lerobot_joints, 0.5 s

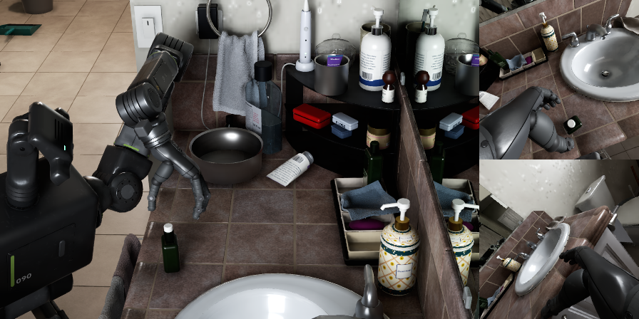R joints 43 42 1 144 -113 65 -81, 457 -109 57, 10 98 -15, 98 -12 -13, 96, tips 15 -12 123, 21 106 124, 4 106 125, -13 107 122, -28 104 102. L joints 37 137 35 129 131 -81 108, 352 212 137, 9 -36 -93, -64 -74 22, 75, tips 15 -2 124, 21 -92 126, 4 -92 125, -12 -92 122, -27 -94 108. Torso joints 79. Camera 1418 -524 1002, -66 56 -51, 66 75 -3
{"right_j1.pos": 42.5, "right_j2.pos": 41.6, "right_j3.pos": 1.1, "right_j4.pos": 144.0, "right_j5.pos": -112.5, "right_j6.pos": 64.6, "right_j7.pos": -80.9, "right_grip.pos": 100, "right_thumb_x.pos": 15.0, "right_thumb_y.pos": -12.0, "right_thumb_z.pos": 123.1, "right_index_x.pos": 21.1, "right_index_y.pos": 105.6, "right_index_z.pos": 124.2, "right_middle_x.pos": 4.0, "right_middle_y.pos": 106.3, "right_middle_z.pos": 125.3, "right_ring_x.pos": -12.5, "right_ring_y.pos": 106.7, "right_ring_z.pos": 121.6, "right_little_x.pos": -28.1, "right_little_y.pos": 104.4, "right_little_z.pos": 102.2, "left_j1.pos": 36.7, "left_j2.pos": 136.8, "left_j3.pos": 35.2, "left_j4.pos": 129.2, "left_j5.pos": 131.2, "left_j6.pos": -81.1, "left_j7.pos": 107.8, "left_grip.pos": 78, "left_thumb_x.pos": 15.1, "left_thumb_y.pos": -1.9, "left_thumb_z.pos": 124.2, "left_index_x.pos": 21.0, "left_index_y.pos": -91.6, "left_index_z.pos": 125.6, "left_middle_x.pos": 4.0, "left_middle_y.pos": -92.2, "left_middle_z.pos": 125.3, "left_ring_x.pos": -12.5, "left_ring_y.pos": -92.3, "left_ring_z.pos": 121.6, "left_little_x.pos": -27.3, "left_little_y.pos": -93.7, "left_little_z.pos": 107.6, "t1.pos": 79.3}

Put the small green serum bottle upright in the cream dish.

{"right_j1.pos": 42.2, "right_j2.pos": 41.5, "right_j3.pos": 1.0, "right_j4.pos": 143.8, "right_j5.pos": -112.6, "right_j6.pos": 64.4, "right_j7.pos": -81.2, "right_grip.pos": 100, "right_thumb_x.pos": 14.9, "right_thumb_y.pos": -12.0, "right_thumb_z.pos": 123.1, "right_index_x.pos": 21.1, "right_index_y.pos": 105.6, "right_index_z.pos": 124.3, "right_middle_x.pos": 3.9, "right_middle_y.pos": 106.3, "right_middle_z.pos": 125.3, "right_ring_x.pos": -12.6, "right_ring_y.pos": 106.7, "right_ring_z.pos": 121.6, "right_little_x.pos": -28.2, "right_little_y.pos": 104.3, "right_little_z.pos": 102.2, "left_j1.pos": 32.7, "left_j2.pos": 135.3, "left_j3.pos": 37.3, "left_j4.pos": 134.7, "left_j5.pos": 127.4, "left_j6.pos": -77.8, "left_j7.pos": 114.2, "left_grip.pos": 57, "left_thumb_x.pos": 15.2, "left_thumb_y.pos": -10.3, "left_thumb_z.pos": 124.2, "left_index_x.pos": 21.0, "left_index_y.pos": -79.3, "left_index_z.pos": 125.6, "left_middle_x.pos": 4.1, "left_middle_y.pos": -83.2, "left_middle_z.pos": 125.3, "left_ring_x.pos": -12.4, "left_ring_y.pos": -84.3, "left_ring_z.pos": 121.6, "left_little_x.pos": -27.3, "left_little_y.pos": -84.9, "left_little_z.pos": 109.6, "t1.pos": 79.6}
